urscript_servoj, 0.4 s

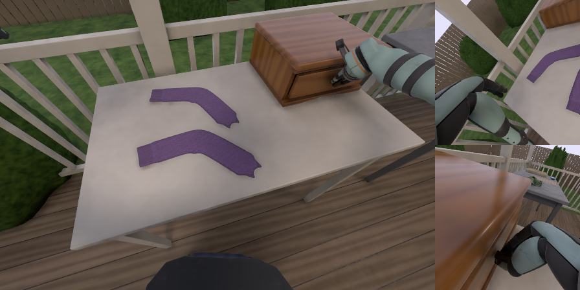R joints 94 62 -86 61 -140 67 -79, 758 -406 866, 47 19 -86, 30 -95 -5, 8, tips 15 31 103, 14 48 105, 2 55 105. L joints -18 110 73 110 135 -106 70, 437 354 1133, 0 0 -100, -100 0 0, 81, tips 13 10 103, 18 -89 104, 3 -90 105. Torso joints 147. Base. Head 2 41. Camera 210 3 1244, 56 3 -83, 4 -100 -1
servoj([1.6340, 1.0777, -1.5019, 1.0643, -2.4470, 1.1657, -1.3826]) # right
rq_move(228) # right
set_thumb([0.015, 0.031, 0.103]) # right
set_index([0.014, 0.048, 0.105]) # right
set_middle([0.002, 0.055, 0.105]) # right
servoj([-0.3103, 1.9231, 1.2746, 1.9218, 2.3531, -1.8470, 1.2240]) # left
rq_move(0) # left
set_thumb([0.013, 0.010, 0.103]) # left
set_index([0.018, -0.089, 0.104]) # left
set_middle([0.003, -0.090, 0.105]) # left
set_torso([0.147])
set_base([0.000, 0.000, 0.0000])
set_head([0.0375, 0.7145])

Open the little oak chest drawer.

servoj([1.6076, 1.3037, -1.5198, 1.4175, -2.5280, 1.2138, -1.2535]) # right
rq_move(255) # right
set_thumb([0.013, 0.049, 0.095]) # right
set_index([0.017, 0.032, 0.098]) # right
set_middle([0.003, 0.048, 0.102]) # right
servoj([-0.3056, 1.9162, 1.2800, 1.9278, 2.3585, -1.8576, 1.2308]) # left
